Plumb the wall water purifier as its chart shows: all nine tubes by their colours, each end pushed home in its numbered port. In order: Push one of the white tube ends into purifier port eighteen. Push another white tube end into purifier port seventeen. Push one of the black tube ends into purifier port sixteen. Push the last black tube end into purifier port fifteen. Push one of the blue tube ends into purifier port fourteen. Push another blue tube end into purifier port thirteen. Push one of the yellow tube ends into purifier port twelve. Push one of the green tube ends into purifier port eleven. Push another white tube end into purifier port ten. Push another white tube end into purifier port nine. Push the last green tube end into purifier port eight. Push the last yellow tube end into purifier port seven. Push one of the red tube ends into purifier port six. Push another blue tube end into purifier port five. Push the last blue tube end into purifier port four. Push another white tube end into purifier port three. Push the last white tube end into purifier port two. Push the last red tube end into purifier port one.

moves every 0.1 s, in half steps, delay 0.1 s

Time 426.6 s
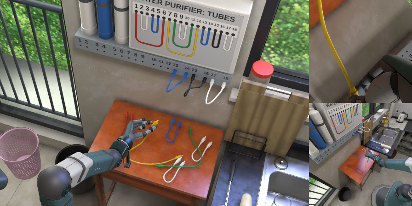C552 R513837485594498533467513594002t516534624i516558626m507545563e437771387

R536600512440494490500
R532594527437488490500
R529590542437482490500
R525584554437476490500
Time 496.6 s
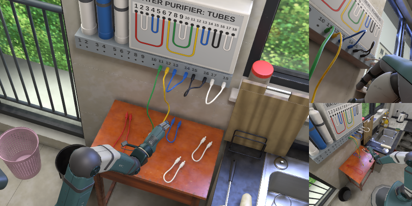C552 R528850493543546578556419517012t515528624i515566625m507543574e457778408

R595598467507518553500
R594598468509520552500
R596598470509522552500
R598598477510524553500
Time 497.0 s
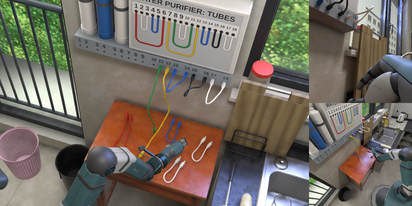C552 R546870487533556576583445505012t515528625i515566625m507543574e470785413

R600594498511522551500
R598590519511520548500
R588578539509516542500
R578562549507512533500
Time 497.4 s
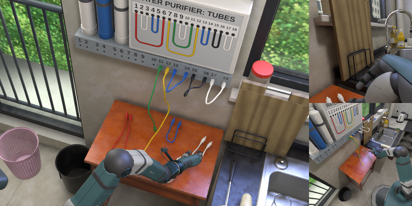C552 R567892488522559578597482486012t515528625i515566625m507543574e486799419

R564548548505510526500
R551538541504508521500
R537526531504506515500
R526516522503504510500
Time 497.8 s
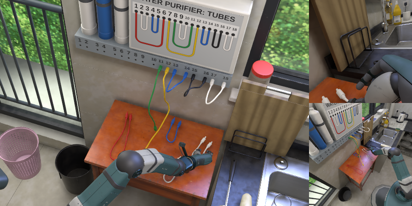C552 R577901497516559579598500480012t515528625i515566625m507543574e491808424

R514508511
hold
hold
hold
